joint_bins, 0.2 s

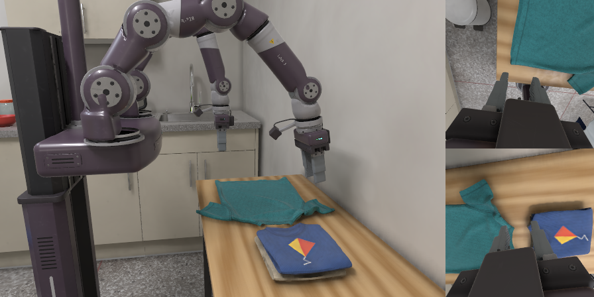R joints -2 34 30 75 0 31 -1, 554 -168 159, 18 1 -98, 6 -100 0, 40. L joints 9 21 22 120 4 17 -16, 362 231 153, 0 -2 -100, -5 -100 2, 40. Torso joints 744. Base. Camera 208 -914 421, 13 96 -23, 99 -14 -1

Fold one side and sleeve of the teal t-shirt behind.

128 126 129 129 122 127 139 108 148 130 127 124 125 130 115 109 128 128 128 128
